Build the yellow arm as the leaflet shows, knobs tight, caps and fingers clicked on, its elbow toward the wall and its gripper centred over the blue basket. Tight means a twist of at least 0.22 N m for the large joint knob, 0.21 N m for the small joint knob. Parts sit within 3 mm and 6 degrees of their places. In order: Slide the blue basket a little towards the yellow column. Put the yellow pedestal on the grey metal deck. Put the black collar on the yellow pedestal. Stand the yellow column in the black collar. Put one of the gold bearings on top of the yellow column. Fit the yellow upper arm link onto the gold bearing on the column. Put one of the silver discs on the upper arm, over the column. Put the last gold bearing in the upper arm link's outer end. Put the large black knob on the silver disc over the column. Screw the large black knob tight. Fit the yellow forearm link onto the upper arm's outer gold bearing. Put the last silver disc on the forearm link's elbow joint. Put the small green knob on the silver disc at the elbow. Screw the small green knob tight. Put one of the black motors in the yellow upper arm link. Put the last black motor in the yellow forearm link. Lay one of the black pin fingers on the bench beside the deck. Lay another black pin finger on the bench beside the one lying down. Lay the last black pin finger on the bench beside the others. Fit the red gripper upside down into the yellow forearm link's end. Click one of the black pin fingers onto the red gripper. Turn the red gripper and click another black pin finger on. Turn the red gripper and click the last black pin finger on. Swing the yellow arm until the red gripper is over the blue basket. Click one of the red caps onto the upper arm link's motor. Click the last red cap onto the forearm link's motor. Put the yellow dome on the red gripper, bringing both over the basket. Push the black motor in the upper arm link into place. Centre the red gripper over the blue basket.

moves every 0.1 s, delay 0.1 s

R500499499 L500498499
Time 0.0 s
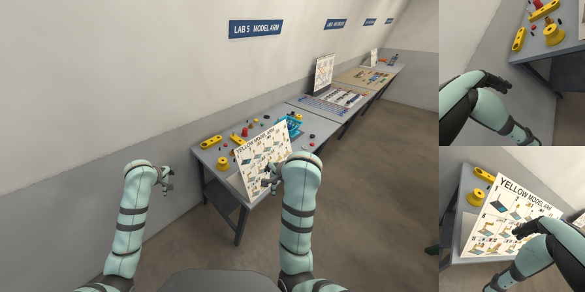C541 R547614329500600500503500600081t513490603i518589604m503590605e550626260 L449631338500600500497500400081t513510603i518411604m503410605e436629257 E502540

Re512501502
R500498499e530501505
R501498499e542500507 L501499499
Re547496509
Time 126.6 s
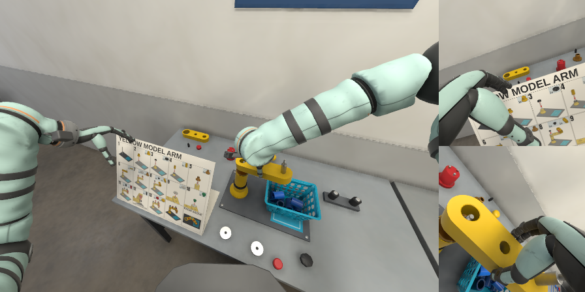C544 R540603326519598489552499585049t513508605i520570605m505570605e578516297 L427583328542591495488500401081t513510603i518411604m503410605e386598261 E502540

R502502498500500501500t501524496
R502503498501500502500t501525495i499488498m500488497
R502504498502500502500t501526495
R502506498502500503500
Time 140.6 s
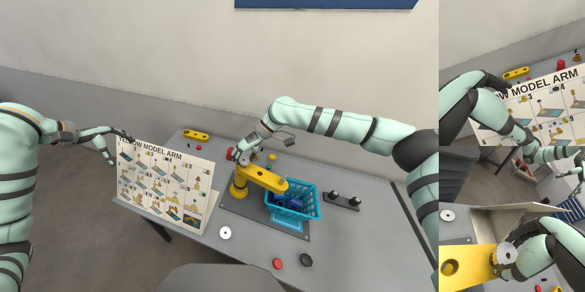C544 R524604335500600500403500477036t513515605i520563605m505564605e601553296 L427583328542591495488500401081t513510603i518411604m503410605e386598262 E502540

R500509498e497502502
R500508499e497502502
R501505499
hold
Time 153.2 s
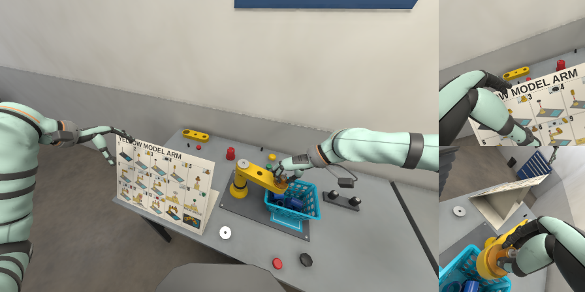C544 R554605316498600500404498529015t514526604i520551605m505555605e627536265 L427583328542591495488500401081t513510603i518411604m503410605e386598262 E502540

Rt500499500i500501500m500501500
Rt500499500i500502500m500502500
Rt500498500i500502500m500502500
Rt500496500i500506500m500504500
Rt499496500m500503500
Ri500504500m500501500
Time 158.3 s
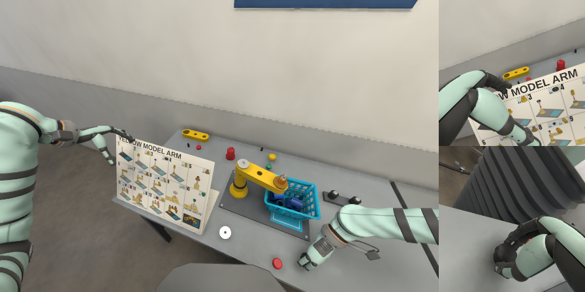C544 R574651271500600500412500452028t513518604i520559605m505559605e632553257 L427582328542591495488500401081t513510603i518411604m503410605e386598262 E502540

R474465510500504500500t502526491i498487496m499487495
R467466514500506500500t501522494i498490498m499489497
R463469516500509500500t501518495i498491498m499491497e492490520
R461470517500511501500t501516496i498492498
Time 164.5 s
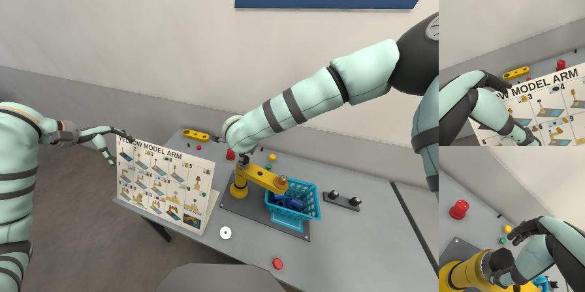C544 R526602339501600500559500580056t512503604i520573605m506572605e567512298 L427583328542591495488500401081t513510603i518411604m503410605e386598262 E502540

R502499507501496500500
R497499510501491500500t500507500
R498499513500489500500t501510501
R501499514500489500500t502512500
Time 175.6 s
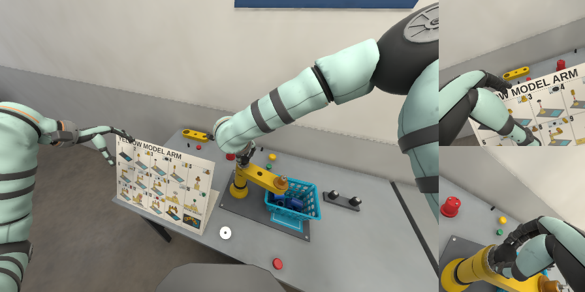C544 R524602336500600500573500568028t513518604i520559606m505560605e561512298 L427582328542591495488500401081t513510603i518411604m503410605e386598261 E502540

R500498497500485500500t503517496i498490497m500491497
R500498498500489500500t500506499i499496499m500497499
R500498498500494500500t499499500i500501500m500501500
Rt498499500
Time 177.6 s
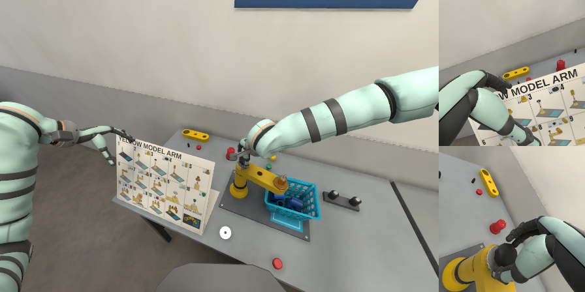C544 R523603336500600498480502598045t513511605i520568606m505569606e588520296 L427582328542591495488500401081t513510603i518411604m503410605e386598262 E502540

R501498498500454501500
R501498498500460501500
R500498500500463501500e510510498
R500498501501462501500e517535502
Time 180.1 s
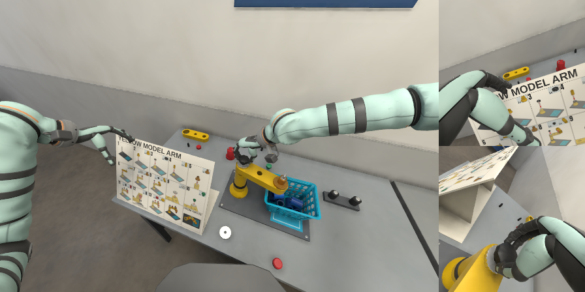C544 R524602336501600499423501564028t512519604i520559605m505560605e600525291 L427582328542591495488500401081t513510603i518411604m503410605e386597262 E502540

R500499500500530500500
R500499500501531500500
R499499500501531500500
R499499500500530500500t505527491i498488497
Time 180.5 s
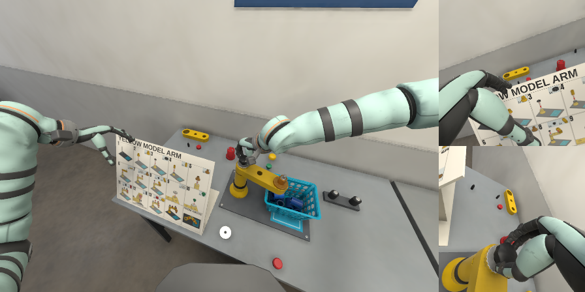C544 R524602336500600499460501592029t512519604i520559605m505560605e596523293 L427582328542591495488500401081t513510603i518411604m503410605e386597262 E502540

R500499500500530500500
R500499500500530499500
R500499500500530499500
R500499500500530499500
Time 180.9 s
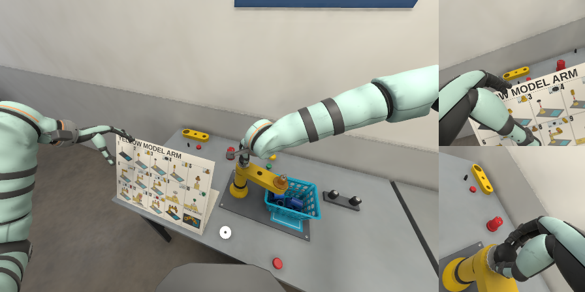C544 R524602336499600499504501600029t512519604i520559605m505560605e587520296 L427582328542591495488500401081t513510603i518411604m503410605e386597262 E502540

R500499500500530499500
R500499500501531500500
R500499500501531500500
R501499500500530499500
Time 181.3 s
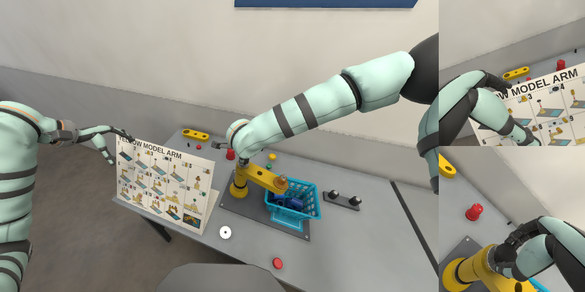C544 R524602336499600500548501588029t512519604i519559605m505560605e574516299 L427582328542591495488500401081t513510603i518411604m503410605e386597262 E502540

R501499500500530499500
R500499500500523500500
R501499500500511500500
R501499499
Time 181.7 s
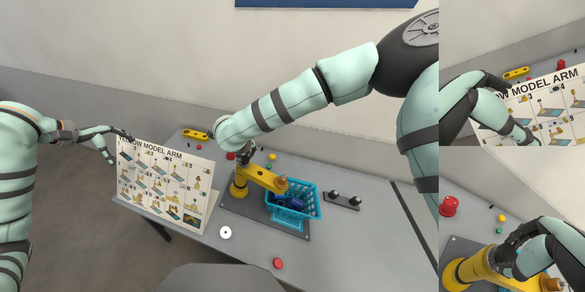C544 R524602336499600500576501566029t511519604i519560605m505561605e562513299 L427582328542591495488500401081t513510603i518411604m503410605e386597262 E502540

hold
hold
R501499499500493500500
R501498499500486500500t503521494i499490498m500490497
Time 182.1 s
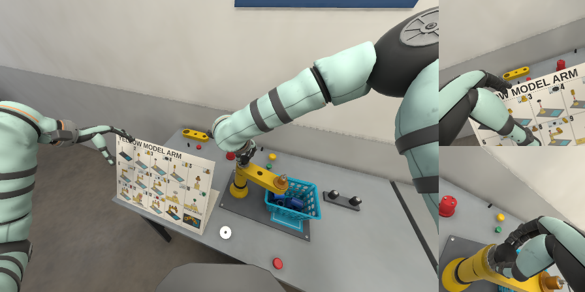C544 R524602336499600500576500565029t512519604i519560605m505561605e561513299 L427582328542591495488500401081t513510603i518411604m503410605e386597262 E502540

R501498500500489500500t500507498i500497499m500497499
R500499500500495500500t499499500i500501500m500501500
R500499500500497500500t499499500m500502500
R500499499500497500500t499499500i500502500m500502500
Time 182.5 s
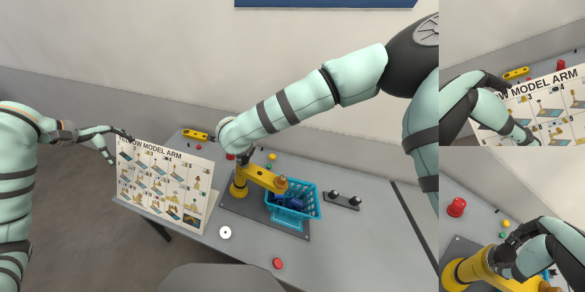C544 R524602336500600500567500574031t513517604i519561605m505561605e564514299 L427582328542591495488500401081t513510603i518411604m503410605e386597262 E502540

R501499499500498500500t499499500i500502500m500502500
R502499499500498500500t500494500i500505500m500506500
Rt500493500i500507500m501508500
R501498498i500505500m501504500
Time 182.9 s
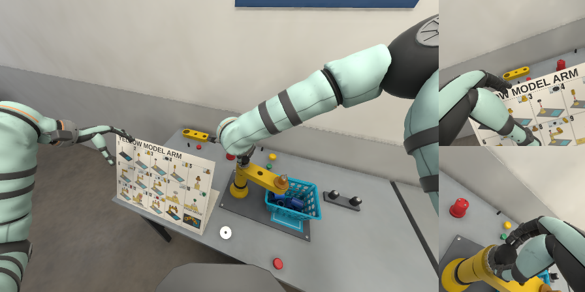C544 R524602336500600500564500577040t512513604i519565605m505566605e566514298 L427582328542591495488500401081t513510603i518411604m503410605e386597262 E502540

hold
Rt501500500
R501499499500496500500m500499500
R501499499500478501500
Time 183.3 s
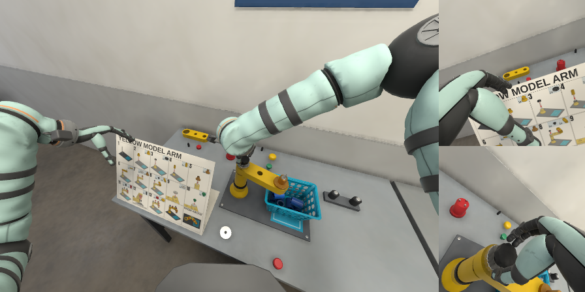C544 R524602336500600500563500578046t512510604i520568605m505569605e566514298 L427582328542591495488500401081t513510603i518411604m503410605e386597262 E502540

R501499499500458501500
R502499498500449501500
R502499498500448501500
R501498498500448501500e547519488
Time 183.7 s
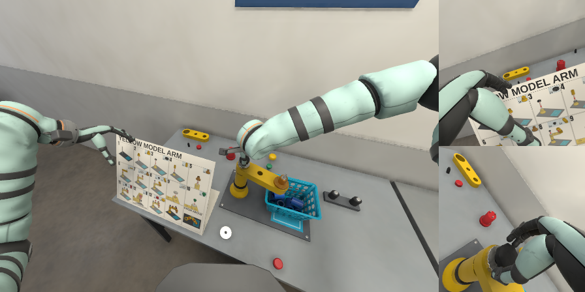C544 R524602336500600499516501599046t513510604i519568605m505568605e582519297 L428582328542591495488500401081t513510603i518411604m503410605e386597262 E502540

R501498498500448501500
R500498498501453501500
R501499499500459501500
R501499500500462501500
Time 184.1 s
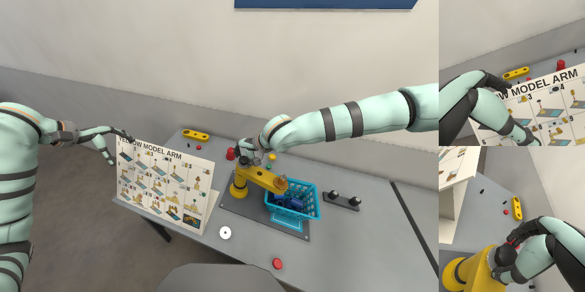C544 R523603335501600499437502578046t513510604i519568605m505568605e598525293 L427583328542591495488500401081t513510603i518411604m503410605e386598262 E502540

R500498501500463501500e513523500
R501498500500463501500e516542504
R502498498500469502500t500505500i501495500m500495500
R501498499500485502500t500511500i501489500m500490500
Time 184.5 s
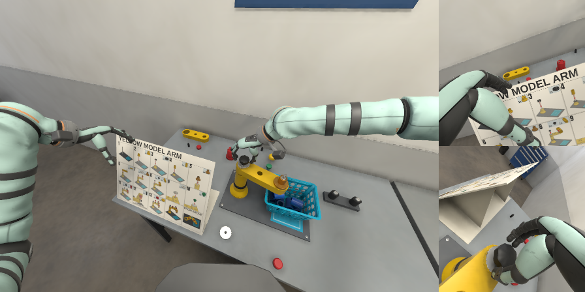C544 R524602336501600500406501533045t513510604i520568605m505568605e603534292 L427582328542591495488500401081t513510603i518411604m503410605e386598262 E502540

Rt500504500i500496500m500496500
R500498498t501512498i499495499m500495499
R500498498500501500500t502524494i499492498m500492497
R500499499500502500500t503533488i498486496m499486495
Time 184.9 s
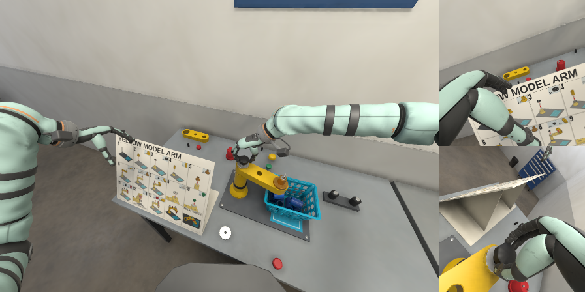C544 R524602336500600500403500526031t513517604i520560605m505561605e604538292 L427582328542591495488500401081t513510603i518411604m503410605e386598262 E502540

R499498499500504500500
R499498499500508500500t504533487i498484496m499484494
R499498500500511500500t504533487
R499498500500512500500
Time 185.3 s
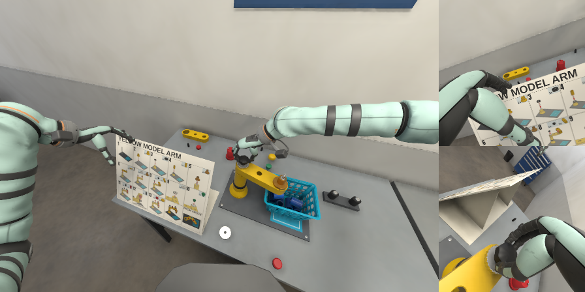C544 R524602336500600499406500534028t512519604i520559605m504560604e604536292 L427582328542591495488500401081t513510603i518411604m503410605e386598262 E502540

R499498500500510500500
Rt504531488i499486496m500486495
Rt503530490i499488497m501487496
Rt503528490i498489497m501488496
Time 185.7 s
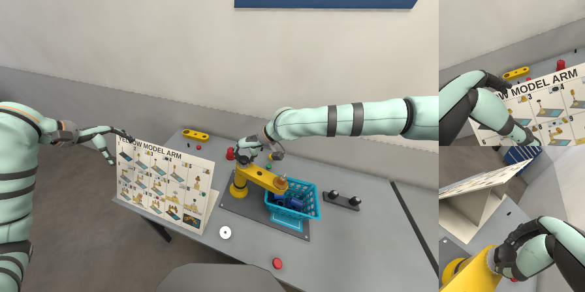C544 R524602336500600499410501544028t512518604i521559605m505560605e603533292 L427582328542591495488500401081t513510603i518411604m503410605e386598262 E502540

Rt503526491m500489496
R499499499501506500500t502524492i498491497
R499499499501518500500t502524493i499491498m500490497
R500499499500527500500m500490497
R500499500499530500500t504527491i499489497m500488496
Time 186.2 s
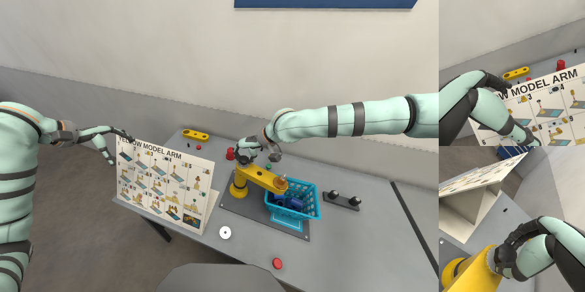C544 R524602336500600500417500555029t512518604i520559605m505560605e602529291 L427582328542591495488500401081t513510603i518411604m503410605e386598262 E502540

R499499500500531500500
R500499500501530500500
R500499500501530500500t506528490i498489497
R500499500500530500500m499487495
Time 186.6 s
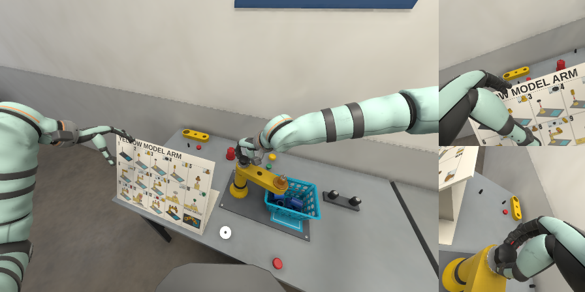C544 R524602336500600499449501586028t511518604i521558605m506560605e599526293 L427582328542591495488500401081t513510603i518411604m503410605e386598262 E502540

R500499500500530500500
R500499500500530499500e472490510
R501499500500530499500
R501499500500531500500t509527491m499487496
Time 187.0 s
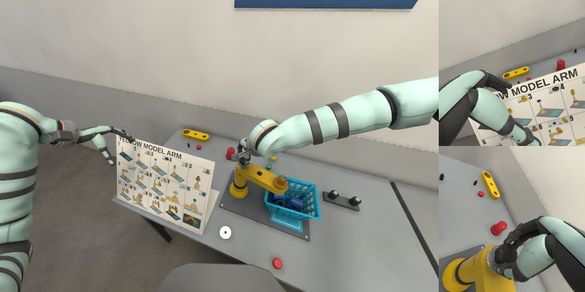C544 R523602336499600499487501599028t510519604i521558605m505560605e590524297 L427582328542591495488500401081t513510603i518411604m503410605e386598262 E502540

R501499500500527500500
R502498500500519499500t512526492
R502499499500496500500
Rt515526492i497491498
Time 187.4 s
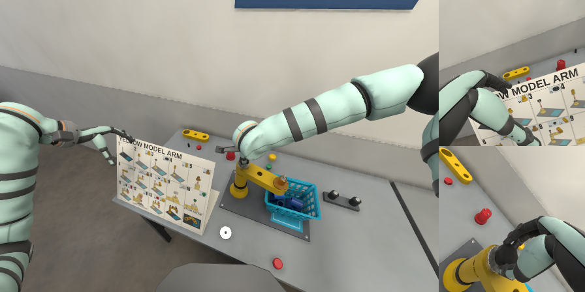C544 R524602336499600499529501596028t506519604i521558605m505561605e580520299 L427583328542591495488500401081t513510603i518411604m503410605e387598262 E502540

hold
hold
hold
R501499500500507499500t513525492m500488496
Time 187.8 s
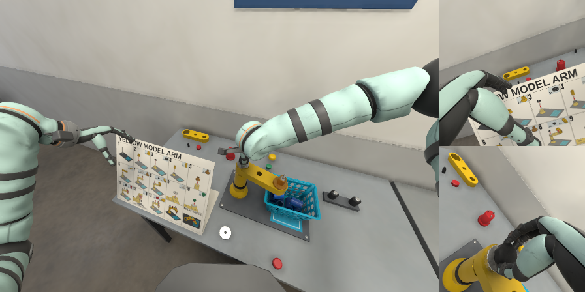C544 R523602336499600500520501598028t509519604i521559605m505560605e583521299 L427582328542591495488500401081t513510603i518411604m503410605e386598262 E502540

R501499500500511499500t513524492m500489496
R501499499500501499500
R501499499500490500500t511518495i498493498m499492497
R501499500500491500500t503506499i499497499m500497499
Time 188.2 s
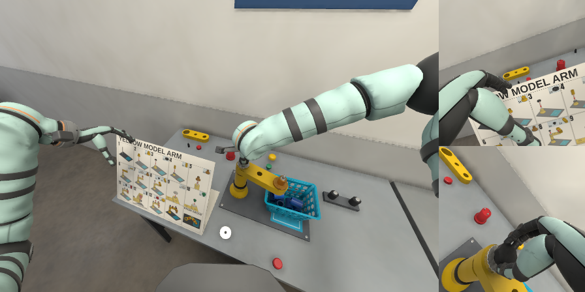C544 R524602336500600500526500596028t509519604i520559605m506561605e581521299 L427583328542591495488500401081t513510603i518411604m503410605e386598262 E502540

R501499500500496500500t499500500i501500500m500501500
R500499499500498500500t498499500i500501500m500502500
R500499499500498500500t499499500i500502500m500502500
Rt500499500i500503500m500503500
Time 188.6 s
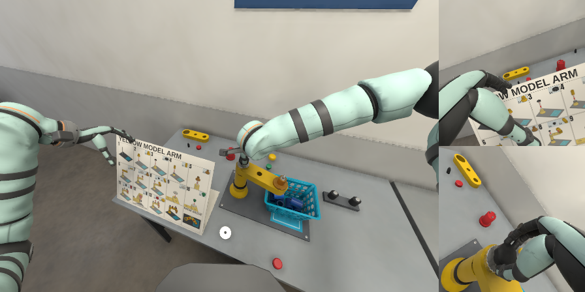C544 R524602336500600499515501599032t509516604i521560605m505562605e584522298 L427583328542591495488500401081t513510603i518411604m503410605e386598262 E502540

R501499499501498500500t501494499i500505500m500505500
Rt503492499i500507500m500507500
Rt503494500m500504500
Rt502498500
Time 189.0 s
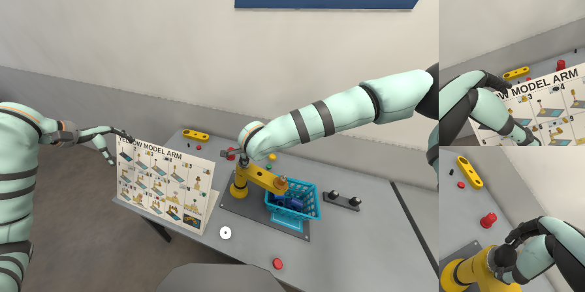C544 R524603336500600500512500599042t510511604i521565605m505567605e585522298 L427583328542591495488500401081t513510603i518411604m503410605e386598262 E502540

Rt501501501
R501498498
R501498498500500501500
R501498498499498501500t500501500
R502499498499491500500
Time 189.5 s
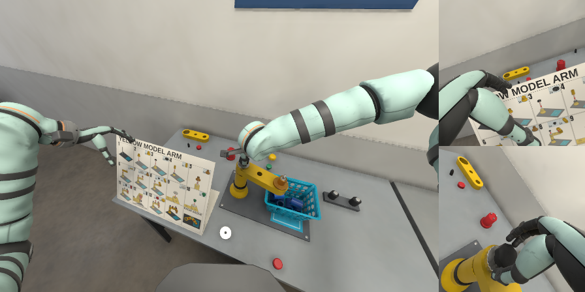C544 R524602336500600500512500599046t512510605i521568605m505569605e585522298 L427583328542591495488500401081t513510603i518411604m503410605e386598262 E502540

R502499498500486500500t500503500i499497500m500497500
R501499498501490501500t500508500i499491500m500492500
R501498499t500512500i500489500m500488500
R501498499500500500500t501508499i500497500m500497500
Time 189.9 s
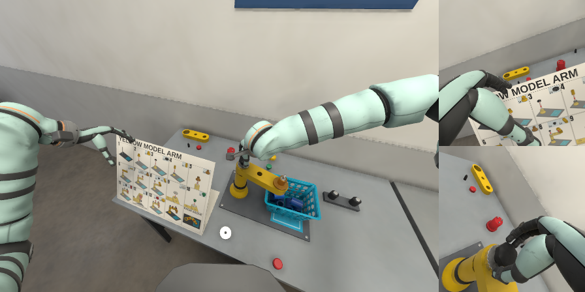C544 R524602336500600500497500600040t512513605i520565605m505565605e589524297 L427583328542591495488500401081t513510603i518411604m503410605e386598262 E502540

Rt502518495i499493498m500493497
Rt503529489i498487496m499487494
R500499499500501500500t503531488i498485496m499485494
Rt503532487i498483495m499483494
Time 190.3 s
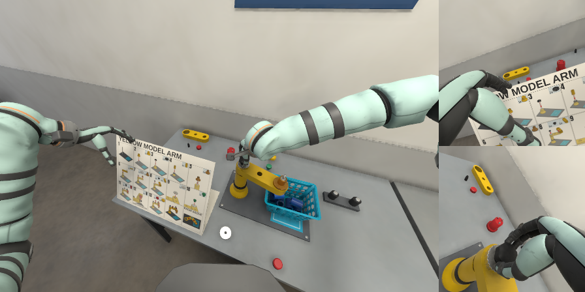C544 R524602336500600500497500600029t513519604i520560605m506562605e590524297 L427583328542591495488500401081t513510603i518411604m503410605e386598262 E502540

R501498500500502500500
R501498500500509500500
R501498499500517500500m500483494
R502498499500520500500t505531488i498485496
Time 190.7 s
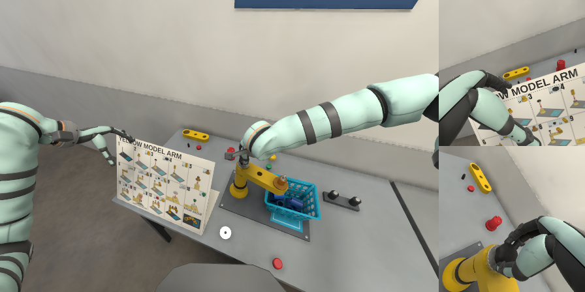C544 R523602336500600499501501600028t512520604i520559605m505561605e587523298 L427583328542591495488500401081t513510603i518411604m503410605e386598262 E502540

R502498499500521500500t507529489i498486496m500484494
R503498499500521500500t509527490i498487497m499484495
R503499499501518500500t511525491i498489497m498485495
R503498498501505500500t513524493i497490498
